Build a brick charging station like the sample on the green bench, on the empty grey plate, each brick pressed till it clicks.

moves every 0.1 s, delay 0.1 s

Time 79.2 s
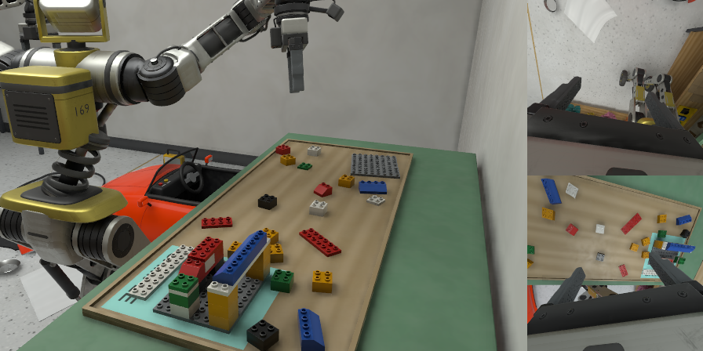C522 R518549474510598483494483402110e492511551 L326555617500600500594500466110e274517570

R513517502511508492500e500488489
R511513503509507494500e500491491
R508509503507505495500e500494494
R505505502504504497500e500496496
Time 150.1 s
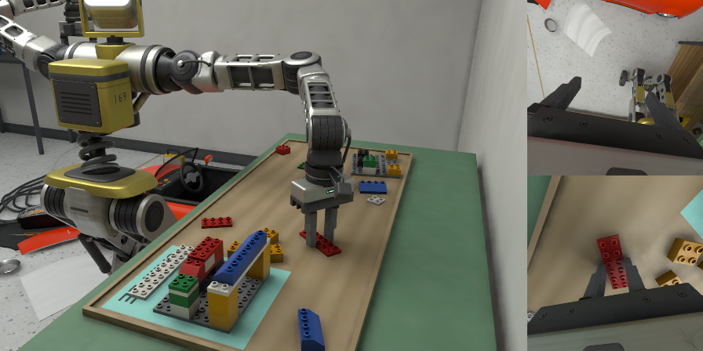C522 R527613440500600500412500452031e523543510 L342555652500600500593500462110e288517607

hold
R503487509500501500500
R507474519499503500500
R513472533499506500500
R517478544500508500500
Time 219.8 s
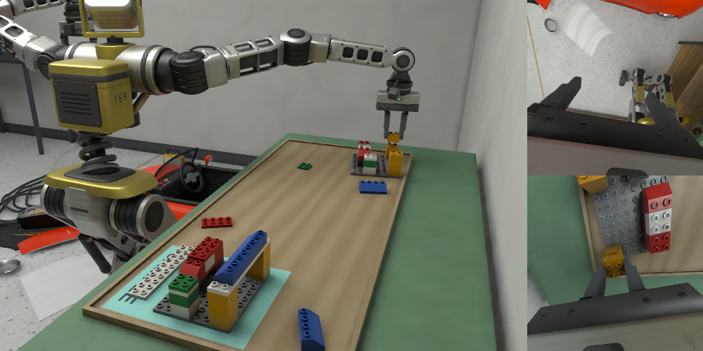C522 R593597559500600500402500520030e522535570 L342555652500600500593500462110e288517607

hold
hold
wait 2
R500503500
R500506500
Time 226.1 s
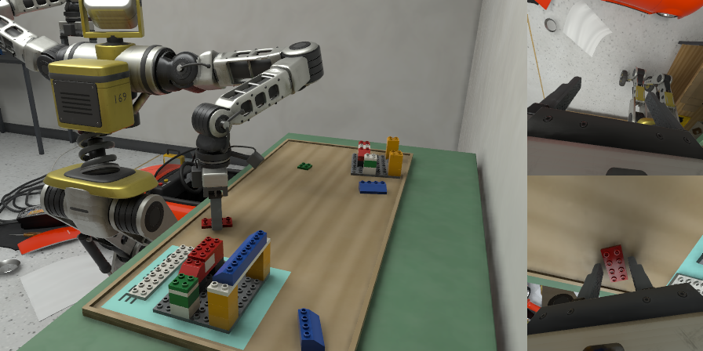C522 R476613460500600500512500401044e523538511 L342555652500600500593500462110e288517607

hold
R500500500500500500460
R500500500500500500460
R500500500500500500464
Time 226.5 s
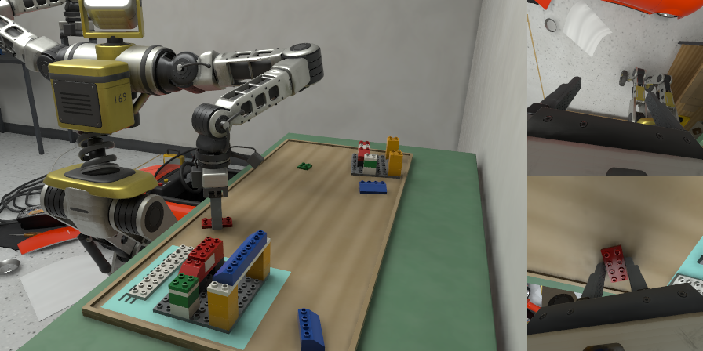C522 R476613460500600500512500401031e523538511 L342555652500600500593500462110e288517607

hold
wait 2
R507487506500498500500e502485510
R515474515500494500500e502467522
R526473526500490500500e500451537
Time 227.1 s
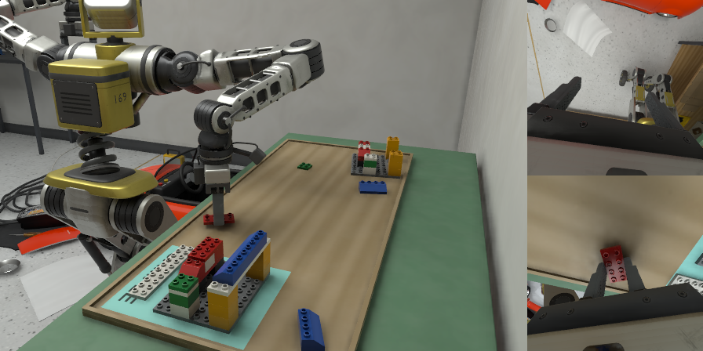C522 R478609461500600499515499401031e523536512 L342555651500600500593500462110e288517607

R534480535501487500500
R539484539501486500500
R539487540500486500500
R540489540500485500500
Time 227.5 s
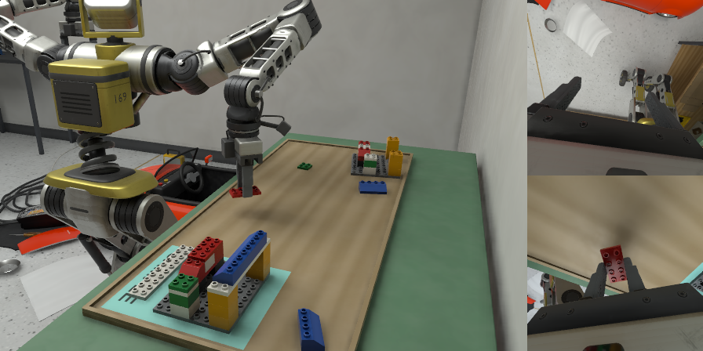C522 R492601476500600500533500406031e522516531 L342555652500600500593500462110e288517607

R540490540500485500500
R540491541501485500500
R540492541501485500500
R541492540501485500500
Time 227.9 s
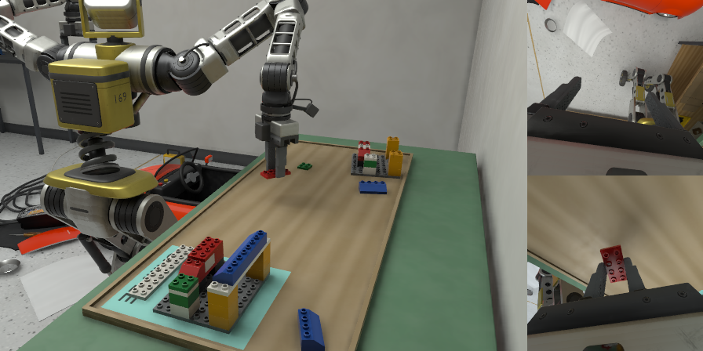C522 R511596495500600500555500417031e514505558 L342555652500600500593500462110e288517607

R541493540501485500500
R541494541501485499500
R540495541500485499500e486504531
R540495541500485499500
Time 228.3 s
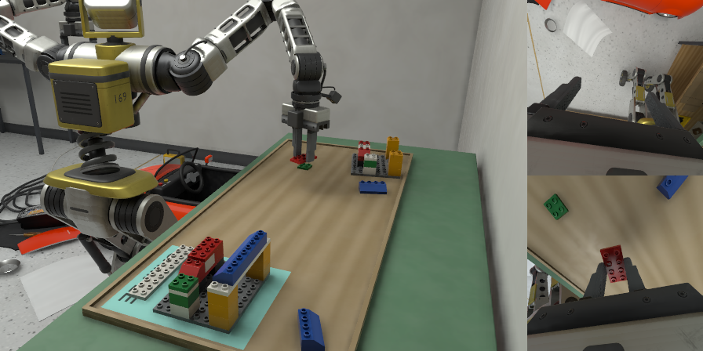C522 R529594512500600500572500431031e507505572 L342555652500600500593500462110e288517607

R541496541501485500500
R541497541501485500500
R540498540500485500500
R540499541500485499500
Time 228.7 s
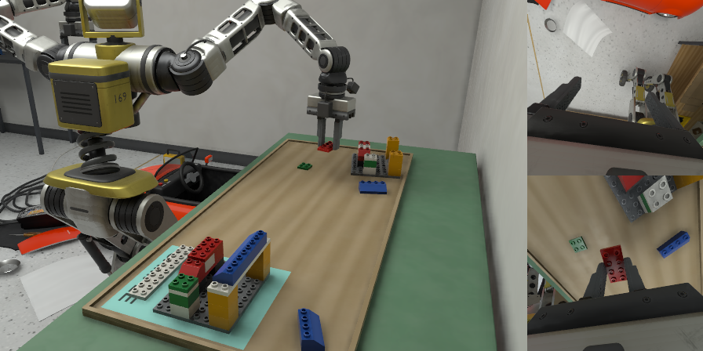C522 R546592529499600500586500449031e504508580 L342555652500600500593500462110e288517607

R541499541501485499500
R541501541501485499500
R540504539500485500500
R535508535500487500500
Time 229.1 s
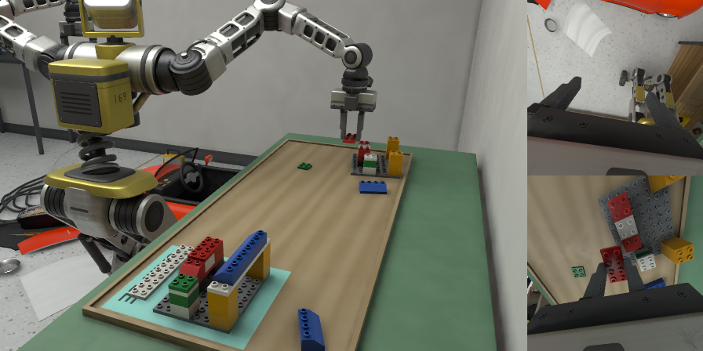C522 R563593547500600500595500469031e506514583 L342555652500600500593500462110e288517607

R528510528501489500500
R517509517501493499500
R507507507
R502504502
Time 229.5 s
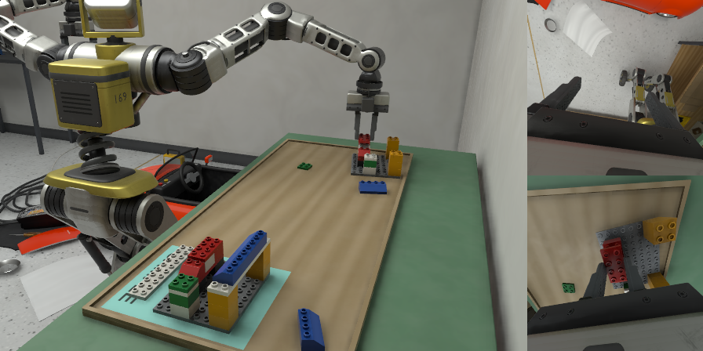C522 R571596555500600500598500480031e509518582 L342555652500600500593500462110e288517607

R501502500
hold
hold
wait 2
R500503500
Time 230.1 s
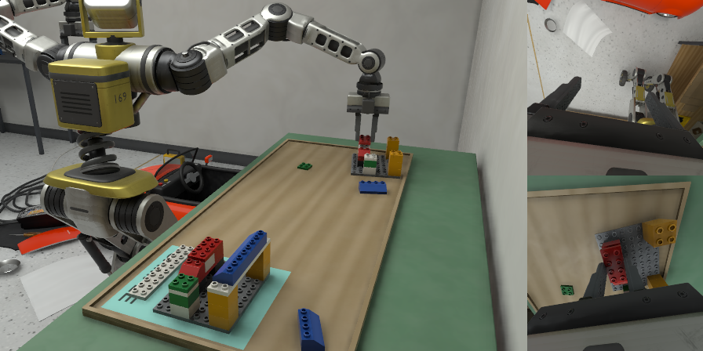C522 R572597555500600500598500480031e509519582 L342555652500600500593500462110e288517607

R500505499
R500506499
R499506500
R499511500
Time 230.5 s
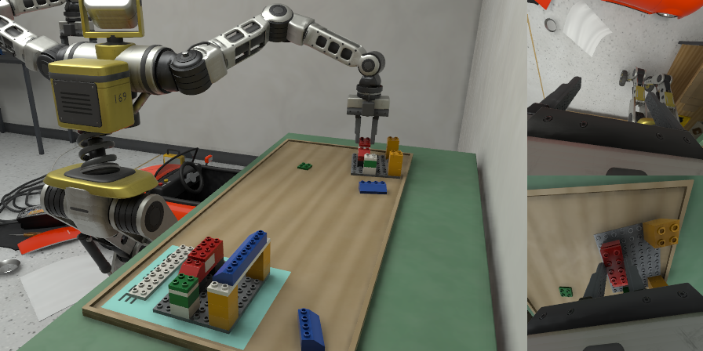C522 R572599555500600500598500480031e510520582 L342555652500600500593500462110e288517607

R500516500
R500518500500500501500
hold
R500509500
R500503500
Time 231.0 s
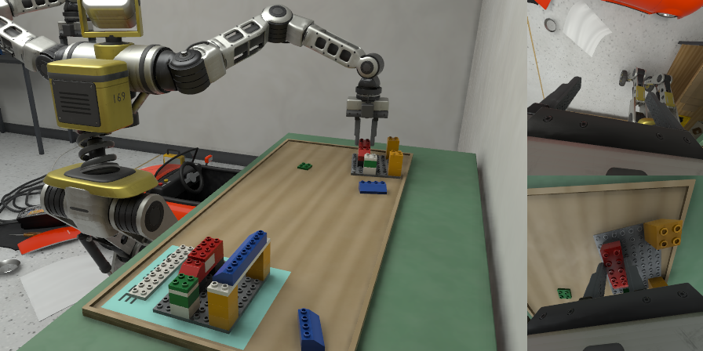C522 R572600555501600500598499480031e510520582 L341555652500600500593500462110e288517607

R499502500
hold
hold
R500501500500500501513
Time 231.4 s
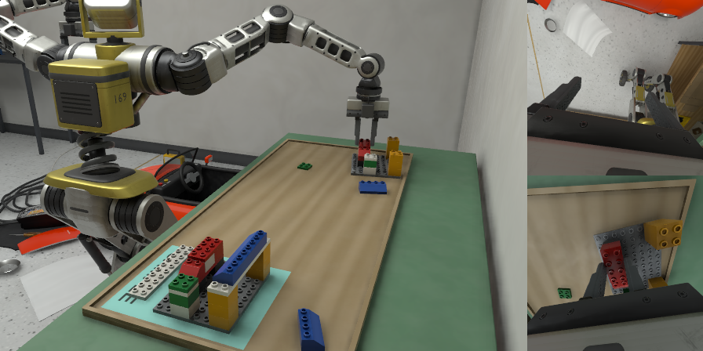C522 R572600555501600500598499480031e510520582 L342555652500600500593500462110e288517607

hold
hold
hold
R499498500500501500500
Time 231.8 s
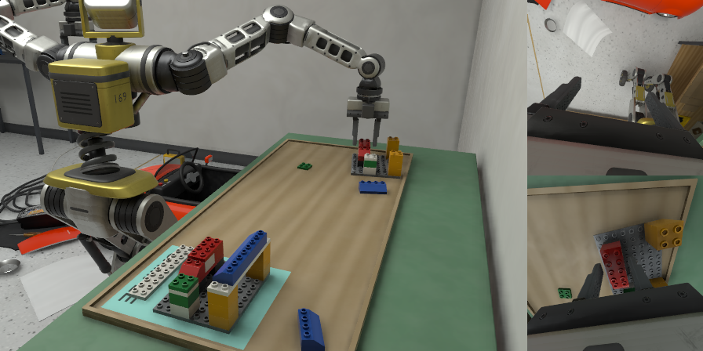C522 R572600555500600500598500480044e510520582 L342555652500600500593500462110e288517607

R496488499500505500500
R491478498500510500500
R483481495500521500500
R476492493500531500500
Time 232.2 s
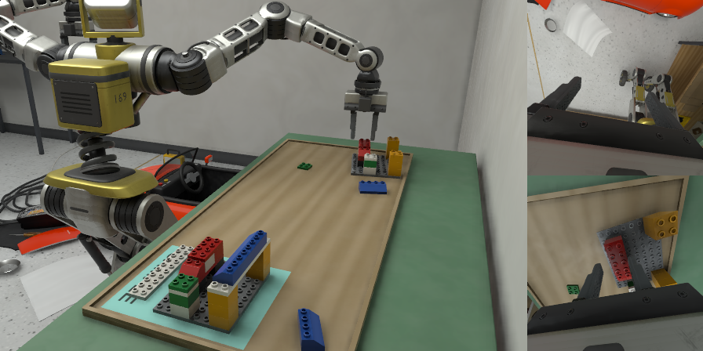C522 R568594554500600500593500464044e506517584 L342555652500600500593500462110e288517607

R472500492500535500500
R472503492500536500500
R472504492500536500500
R472505492500536500500
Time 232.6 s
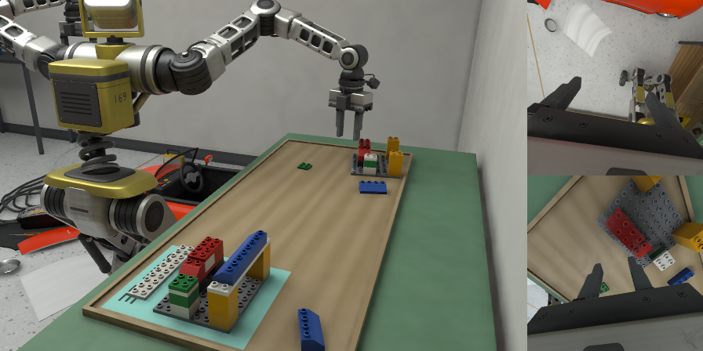C522 R557594551500600500567500426044e502516589 L342555652500600500593500462110e288517607

R471506492500535501500
R472506492500535501500
R472507492500536500500
R472508492499536500500
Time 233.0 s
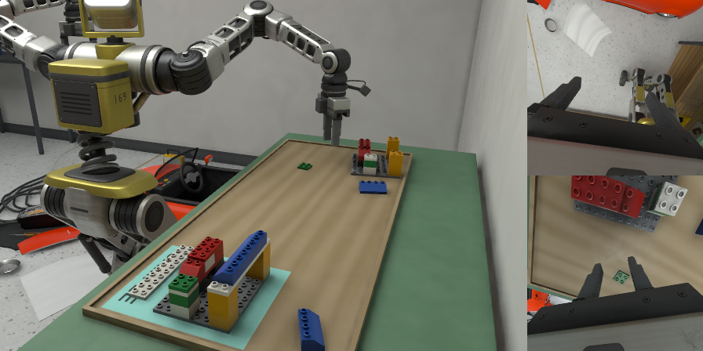C522 R544597547501600501515500401044e496518595 L342555652500600500593500462110e288517607

R471510492500536501500
R472511492500535501500
R475513493500531501500
R480513495500526500500
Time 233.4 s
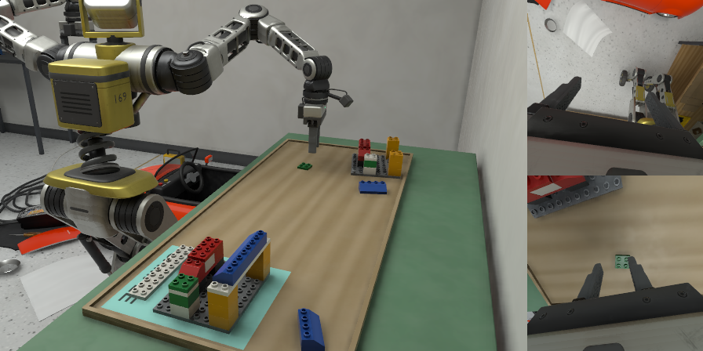C522 R532602544500600500465500406044e493521598 L342555652500600500593500462110e288517607

R488510497500516500500
R495506498500507500500
hold
R500501500
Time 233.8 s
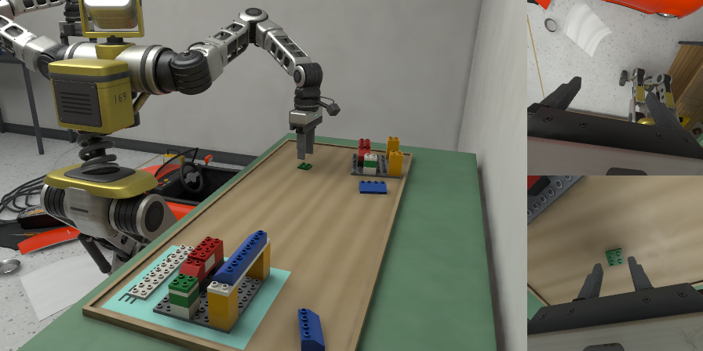C522 R529605543500600500451500413044e493522599 L342555652500600500593500462110e288517607

hold
hold
R500511500
R500520500
R500520500
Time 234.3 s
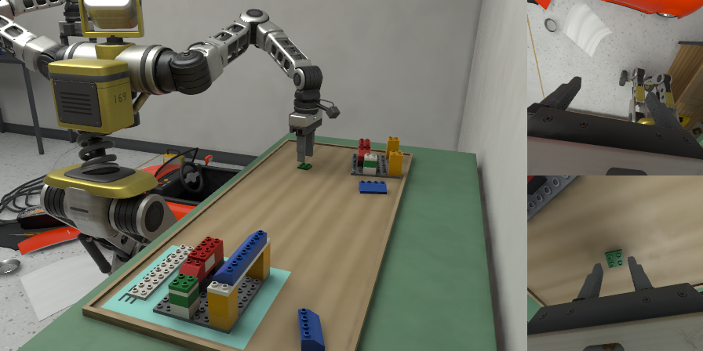C522 R529608543500600500451500413044e493523599 L342555652500600500593500462110e288517607

R500513500
R500506500
R500502500500501500500
hold
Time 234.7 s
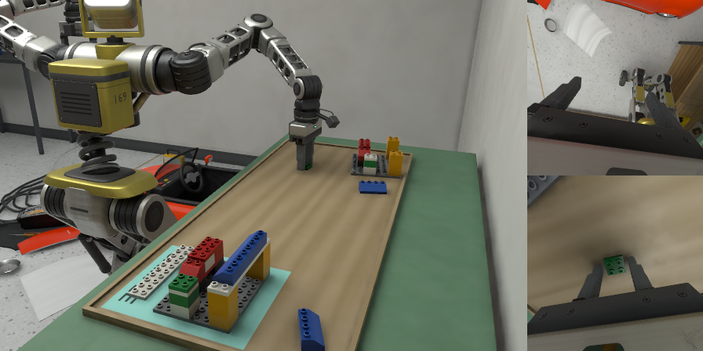C522 R529612543500600500451500413044e496526599 L342555652500600500593500462110e288517607

hold
R500500500500500500460
R500500500500500500460
R500500500500500500468
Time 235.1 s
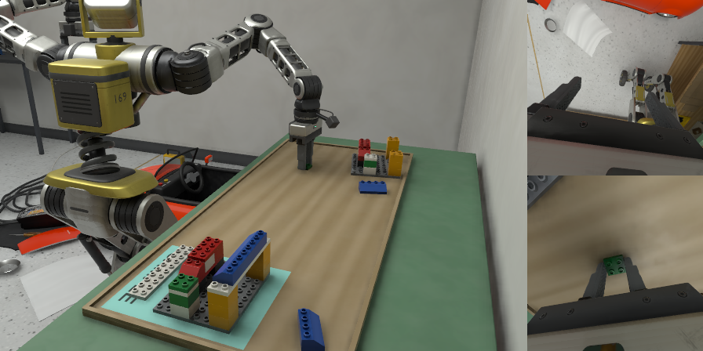C522 R529613543500600500450500413031e496526599 L342555652500600500593500462110e288517607

hold
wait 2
R506487499500498500500
R515474496500496500500
R528470492500494500500
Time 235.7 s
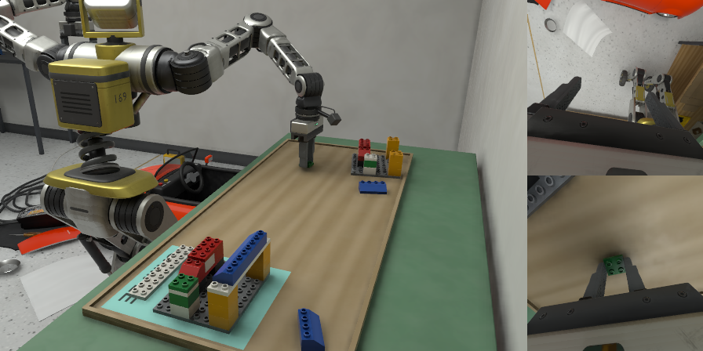C522 R532607542500600500453500412031e496524598 L342555652500600500593500462110e288517607

R539474488500492500500
R546479486500491500500
R548482486500490500500
R549486486500489500500
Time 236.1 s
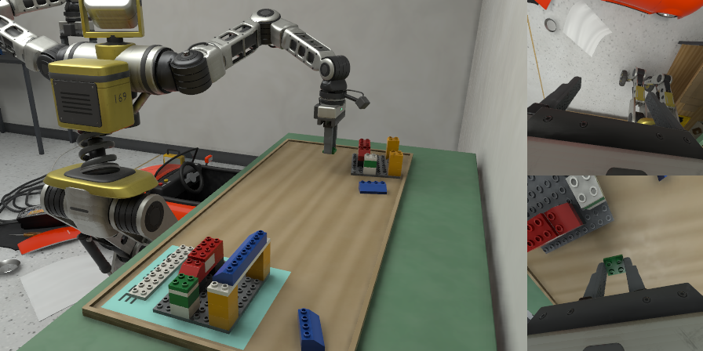C522 R550598537499600500465500406031e505523589 L342555652500600500593500462110e288517607

R549490486500489500500
R544496487500491499500
R536501489500493499500
R522504494500495499500
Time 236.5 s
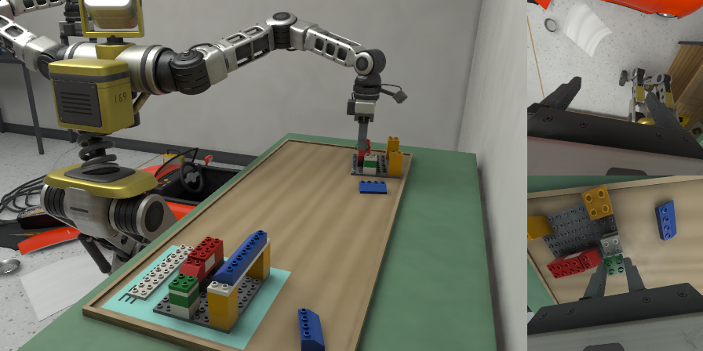C522 R568595531499600500478500403031e515525577 L342555652500600500593500462110e288517607

R510505498
R503504500
hold
hold
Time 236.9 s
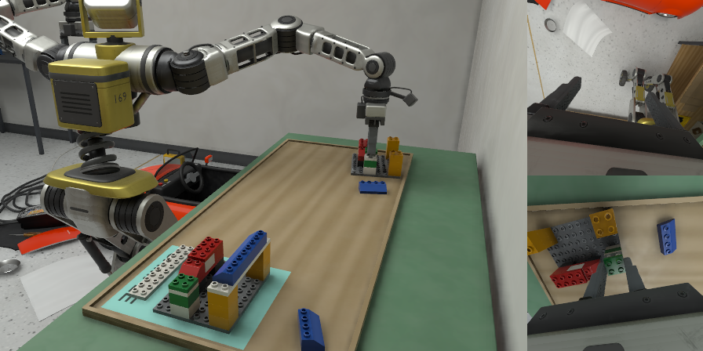C522 R571597530500600500480500402031e517527576 L342555652500600500593500462110e288517607

R500501501
hold
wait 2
R500502500
R500505500
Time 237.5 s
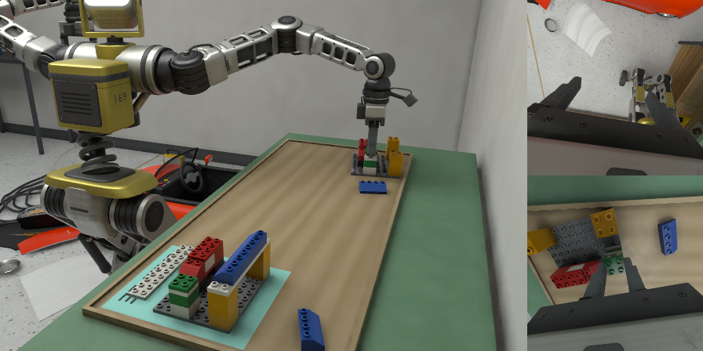C522 R571597531500600500480500402031e517527576 L342555652500600500593500462110e288517607

R500506499
R500506499
R500511500
R500516500
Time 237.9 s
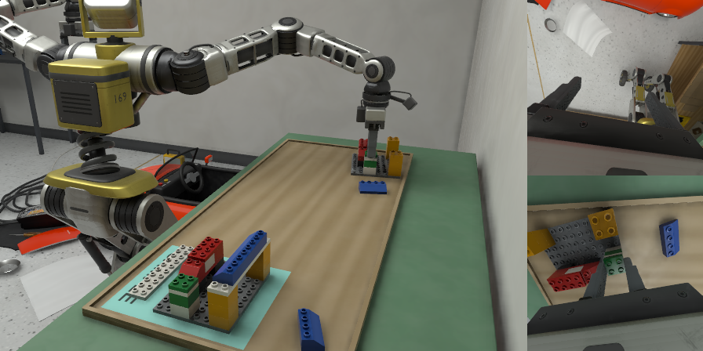C522 R571600530500600500480500402031e517528576 L342555652500600500593500462110e288517607

R500515500
hold
R500509500
R500503500
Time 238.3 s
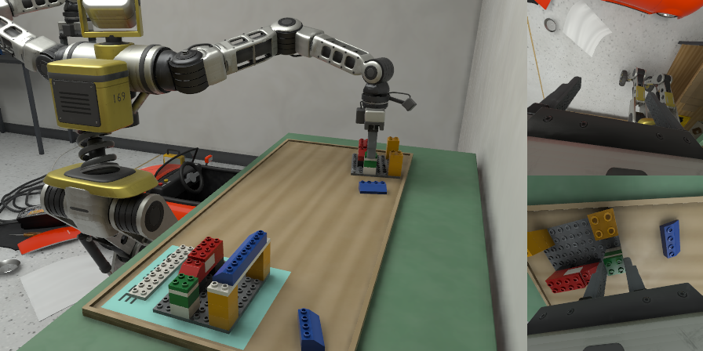C522 R571600530501600500480500402031e517528576 L342555652500600500593500462110e288517607

R500502500
hold
hold
R500502500501500501513
hold
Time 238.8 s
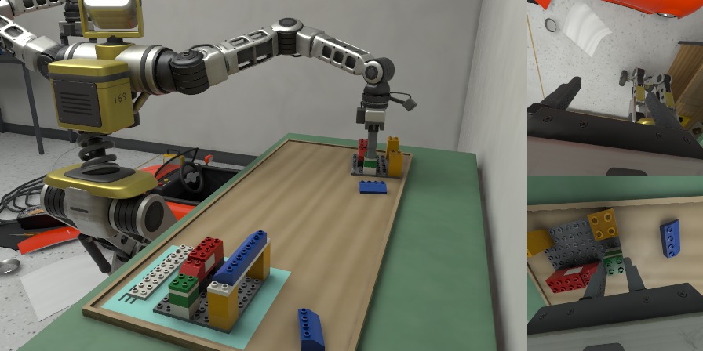C522 R571600530500600500480500402031e517528576 L342555652500600500593500462110e288517607

hold
hold
R499497500500501500500
R496484497500502500500
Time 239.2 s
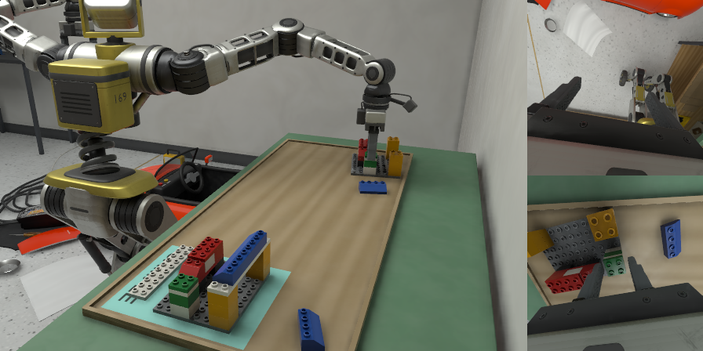C522 R571600530499600500480500402044e518528575 L342555652500600500593500462110e288517607

R491472491500504500500
R480472479500509500500
R469480468500514500500
R463486461500516500500
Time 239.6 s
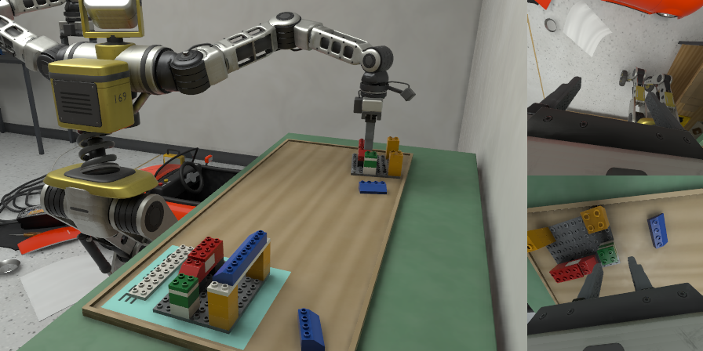C522 R566591526500600500473500404044e516523575 L342555652500600500593500462110e288517607

R461490460500517500500
R461493459500517500500
R461495459500518500500
R461496460499518501500
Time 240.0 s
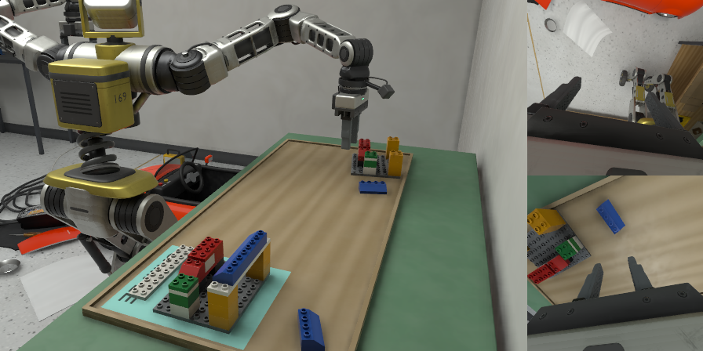C522 R550587510501600501450501413044e516519572 L342555652500600500593500462110e288517607

R461497460499517501500
R461498459500517501500
R461498459500518500500
R461499459500518500500
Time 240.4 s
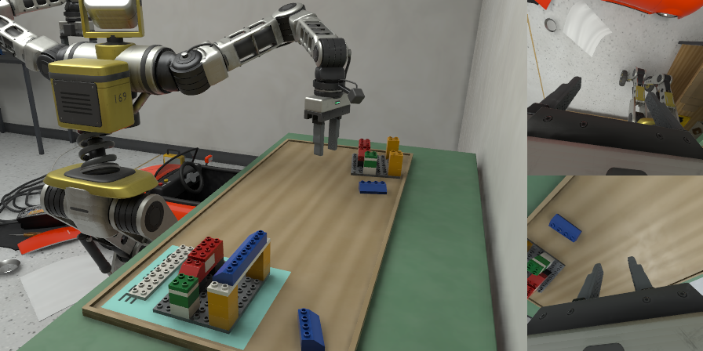C522 R531585490500600501427501431044e521518559 L342555652500600500593500462110e288517607

R461500460499517500500
R460501460500517501500
R461501460500517501500
R461502459499518500500
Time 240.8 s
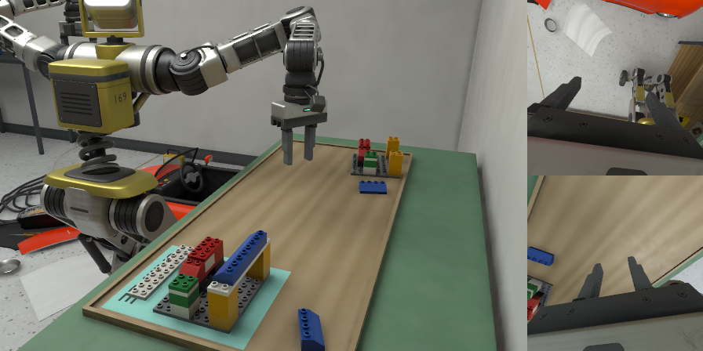C522 R516585475500600501414501450044e524520546 L342555652500600500593500462110e288517607

R461503459499518500500
R461503459500517500500
R461504459500517500500
R461506460500517500500
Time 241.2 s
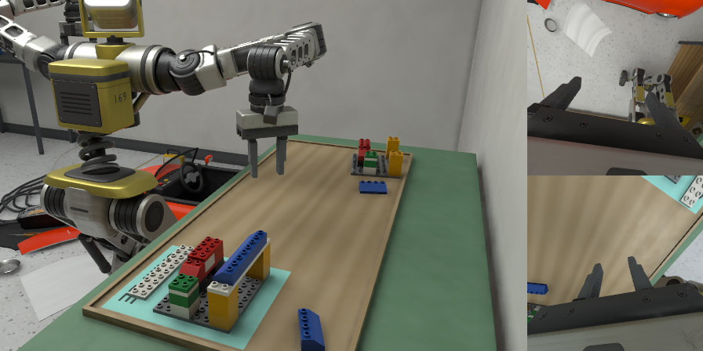C522 R498586456500600501403501476044e525534519 L342555652500600500593500462110e288517607

R461507460499517501500
R461508460499517501500
R461509460500518500500e465546448
R460511460500518500500e463525454
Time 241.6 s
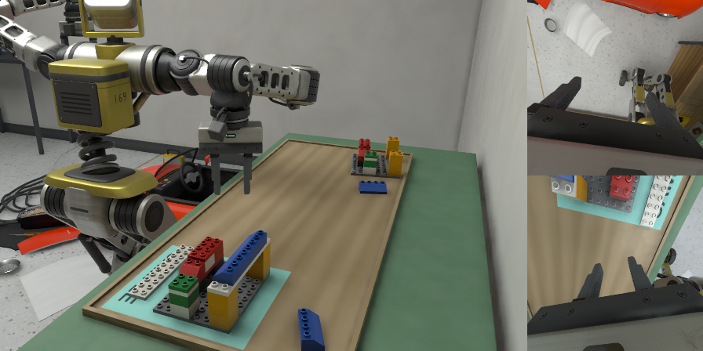C522 R483588441500600500400500498044e518552502 L342555652500600500593500462110e288517607

R460513460499517500500e464508460
R462517461499517500500e464503465
R465522463499516500500e463505469
R472527471499513500500e470509479
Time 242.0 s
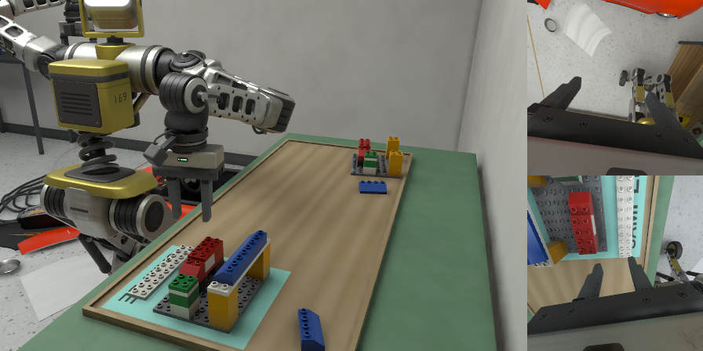C522 R465595423500600501404500527044e498560481 L342555652500600500593500462110e288517607

R480528480499509500500e478510487
R490521489
R497511496
hold
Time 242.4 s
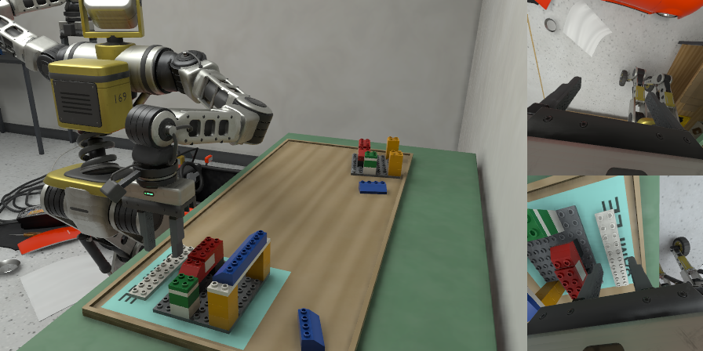C522 R458604416500600500407500537044e492562477 L342555652500600500593500462110e288517607

hold
hold
R500511500500501500500
R500521501
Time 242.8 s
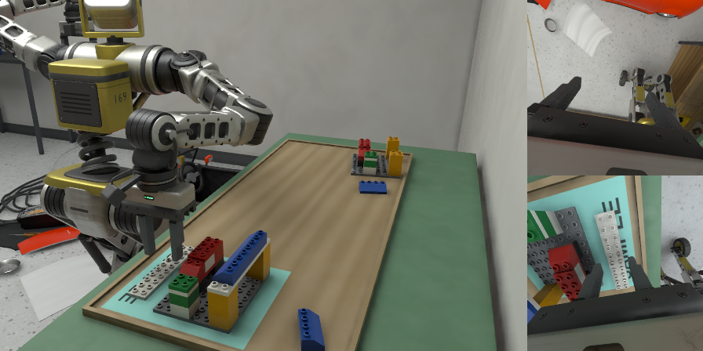C522 R458605415500600500407500537044e492563478 L342555652500600500593500462110e288517607

R500520501
R500513500
R500506500
R500503500
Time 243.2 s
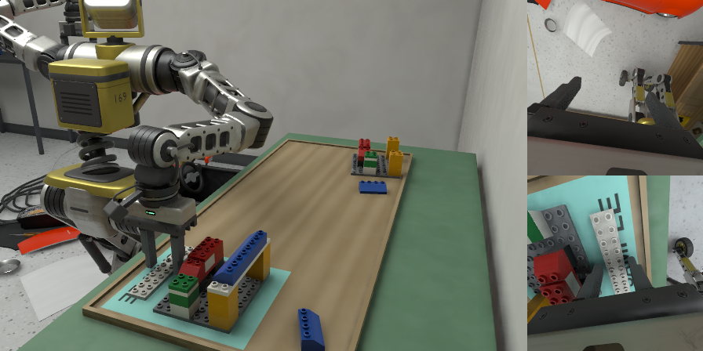C522 R458612416500600500407500538044e493565478 L342555652500600500593500462110e288517607

hold
R500500500500500500460
R500500500500500500460
R500500500500500500460
